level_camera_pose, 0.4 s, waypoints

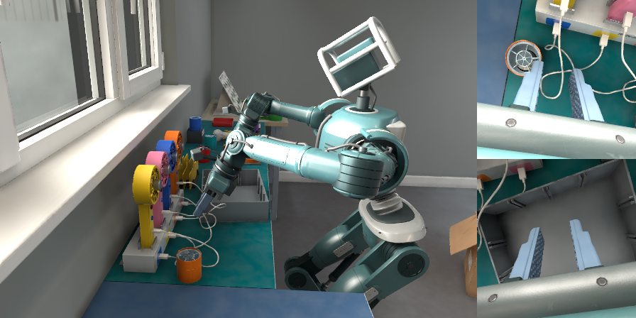R -27 442 1277, -48 88 2, 3 0 100, 32. L -92 459 889, -51 86 3, 5 0 100, 31. Base. Camera 631, 1 34 94, 100 -2 0
R493611569452588502503500600032 L477615472449586503505500600031 B500500500

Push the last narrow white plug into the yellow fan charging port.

L489612472454589502505500600032
